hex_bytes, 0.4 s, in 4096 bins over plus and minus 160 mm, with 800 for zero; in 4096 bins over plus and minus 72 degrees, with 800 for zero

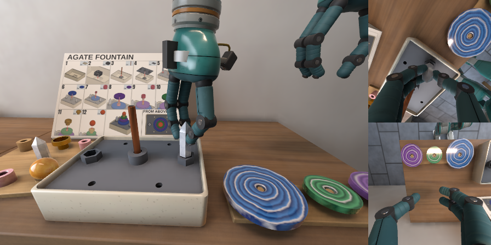R 256 -2 266, -1 100 0, -100 -1 1, 37, tips 0 -28 145, 12 27 146, -12 27 146. L 5 101 217, -6 100 5, 50 7 -86, 9, tips 0 12 144, 12 -12 146, -12 -15 146. Base. Head -9 21. Camera 210, 0 35 94, 100 0 0

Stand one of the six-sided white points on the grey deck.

800800800800800800B3A80080080080080080080080080080880A892800800800FFF8007E47F58008137FA8008147F9800800800800800
